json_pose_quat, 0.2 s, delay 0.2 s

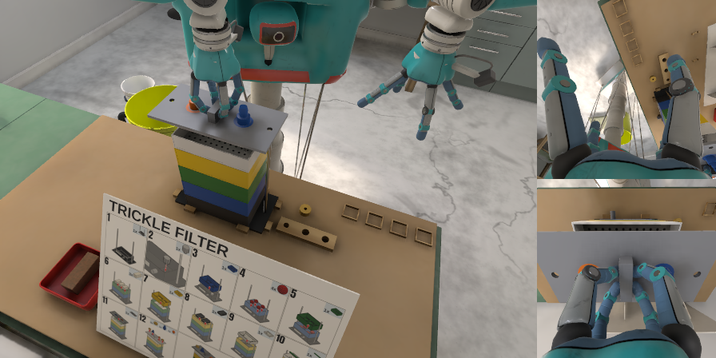R 365 -95 324, 0 0 -100, 92 40 1, 20, tips 0 -17 123, 16 0 123, 0 16 122, -17 0 122. L 359 270 335, 1 0 -100, 100 4 1, 126, tips 0 72 123, 95 0 110, 0 -73 123, -95 0 110. Base. Camera 860 -15 702, -65 3 -76, -1 100 5
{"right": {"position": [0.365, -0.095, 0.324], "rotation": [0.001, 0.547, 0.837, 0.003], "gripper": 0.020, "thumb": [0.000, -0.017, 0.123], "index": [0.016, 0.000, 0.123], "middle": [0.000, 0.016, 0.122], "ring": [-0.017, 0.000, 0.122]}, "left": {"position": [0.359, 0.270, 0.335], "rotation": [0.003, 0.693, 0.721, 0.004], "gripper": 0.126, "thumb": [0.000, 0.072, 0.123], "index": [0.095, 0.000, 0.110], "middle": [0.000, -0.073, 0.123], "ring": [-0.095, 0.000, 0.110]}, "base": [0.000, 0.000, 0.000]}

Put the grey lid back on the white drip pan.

{"right": {"position": [0.364, -0.096, 0.321], "rotation": [0.001, 0.546, 0.838, 0.005], "gripper": 0.005, "thumb": [0.000, -0.001, 0.114], "index": [-0.007, -0.001, 0.109], "middle": [0.000, -0.006, 0.110], "ring": [0.005, -0.001, 0.110]}, "left": {"index": [0.090, 0.000, 0.114], "ring": [-0.090, 0.000, 0.114]}}
